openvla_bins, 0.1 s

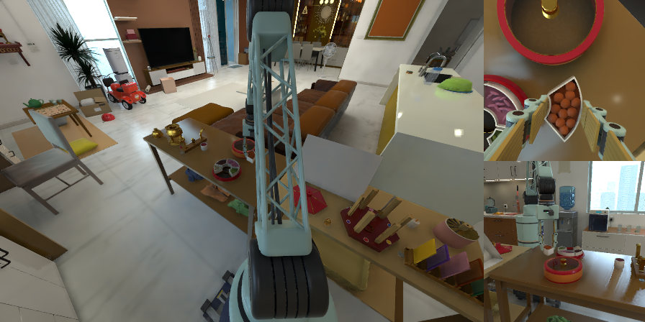R 66 -53 1135, 1 76 65, 100 1 -2, 57. Base. Camera 796, 0 -76 -64

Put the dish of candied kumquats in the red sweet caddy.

118 133 123 128 147 145 68 128 128 128
